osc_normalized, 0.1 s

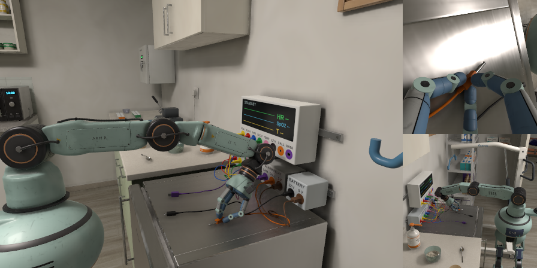R -192 -533 19, -16 67 -73, 76 55 34, 10, tips 0 -14 146, 9 5 144, -12 8 146. Base. Camera -850 -195 483, 90 -36 -24, -37 -93 0

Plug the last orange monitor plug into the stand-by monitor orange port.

[0.000, -0.001, 0.048, 0.000, 0.000, 0.000, 1.00, 0.000, 0.009, -0.003, -0.007, -0.001, 0.000, 0.000, 0.000, 0.000, 0.000, 0.000, 0.000]
